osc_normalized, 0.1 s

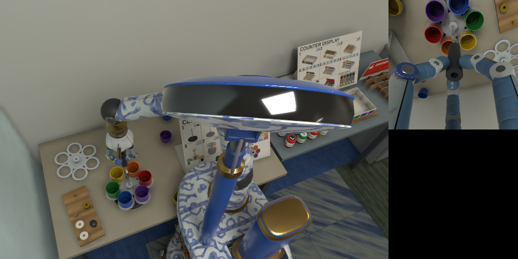R 279 333 315, 0 0 -100, 73 68 0, 17, tips 0 -14 147, 15 9 146, -15 8 147. Base. Camera -315 391 1298, 51 -28 -82, -39 -92 7

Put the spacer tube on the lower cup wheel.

[-0.005, 0.004, -0.007, 0.000, 0.000, 0.000, 0.98, 0.000, 0.000, 0.000, 0.000, 0.000, 0.000, 0.000, 0.000, 0.000, 0.000, 0.000, 0.000]
